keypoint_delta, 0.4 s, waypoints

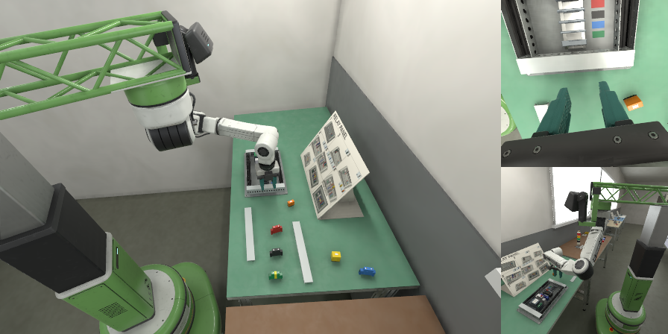R 10 796 729, 0 100 0, 99 0 14, 42. Base. Camera 877, -6 68 73, 100 9 0

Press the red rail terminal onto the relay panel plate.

R518497335500500493497500508
